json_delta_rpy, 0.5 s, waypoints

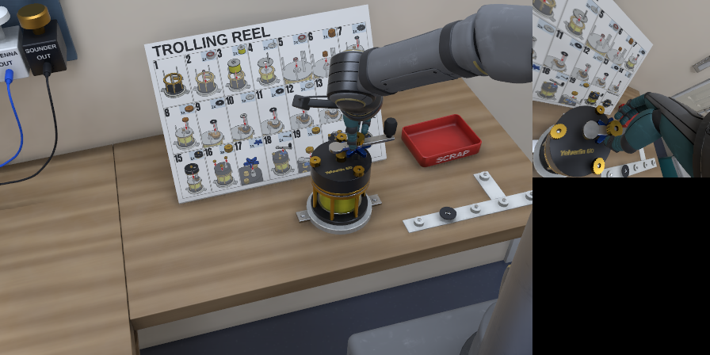R 490 64 995, 0 1 -100, 82 -58 -1, 31, tips 13 18 105, 20 61 105, 5 61 106. Base. Camera -220 350 1658, 70 -12 -70, -23 -97 -6

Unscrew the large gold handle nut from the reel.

{"arm": {"position": {"x": 0.2, "y": -0.2, "z": -0.7}, "rotation": {"roll": -0.5, "pitch": -0.3, "yaw": -69.5}, "grip": 0.18, "thumb": {"thumb_x": -1.0, "thumb_y": 6.5, "thumb_z": 0.0}, "index": {"index_x": 0.0, "index_y": -7.5, "index_z": 0.0}, "middle": {"middle_x": 0.0, "middle_y": -9.8, "middle_z": 0.0}}, "base": {"forward": 0.1, "left": -0.1, "turn_left": 0.0}}
